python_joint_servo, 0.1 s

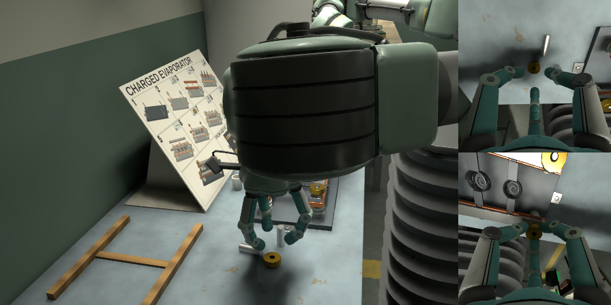R joints 99 39 -101 137 -119 98 -6, 341 -146 938, 0 0 -100, -29 -96 0, 22, tips 0 -20 146, 16 9 145, -16 9 146. L joints 98 47 -106 126 -120 94 -12, 398 207 910, 0 0 -100, 47 -88 0, 39, tips 0 27 146, 24 -14 147, -24 -13 146. Torso joints 350. Base. Camera 272 738 1289, 31 -87 -39, -95 -30 -8
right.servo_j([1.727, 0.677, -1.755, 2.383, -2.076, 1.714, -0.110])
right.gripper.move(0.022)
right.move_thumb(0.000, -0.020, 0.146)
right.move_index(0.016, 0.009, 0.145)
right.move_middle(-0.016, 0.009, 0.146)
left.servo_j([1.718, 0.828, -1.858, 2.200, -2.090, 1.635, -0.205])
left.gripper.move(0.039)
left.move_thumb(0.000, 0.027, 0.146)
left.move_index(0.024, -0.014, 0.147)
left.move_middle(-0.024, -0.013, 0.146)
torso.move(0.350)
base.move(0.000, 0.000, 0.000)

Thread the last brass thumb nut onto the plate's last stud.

right.servo_j([1.711, 0.676, -1.765, 2.384, -2.096, 1.707, -0.101])
right.gripper.move(0.008)
right.move_thumb(0.000, -0.003, 0.138)
right.move_index(-0.005, -0.004, 0.132)
right.move_middle(0.007, -0.003, 0.132)
